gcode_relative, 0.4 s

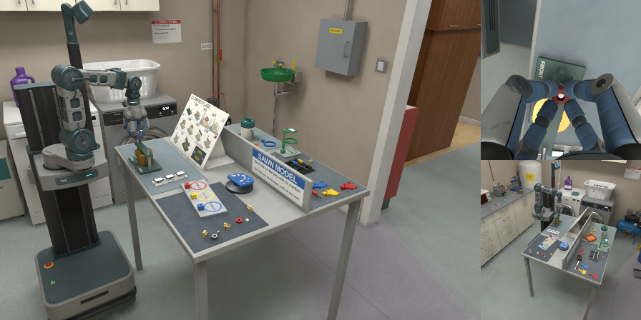R 142 352 1019, -1 0 -100, 55 83 -1, 18, tips 0 -18 158, 18 0 157, 0 19 158, -19 0 157. Base. Camera 1748 -125 1667, -74 51 -44, 56 83 3

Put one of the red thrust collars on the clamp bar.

G91 G1 X-0.1 Y-0.1 Z-20.8 A0.0 B0.0 C0.0 S3.1
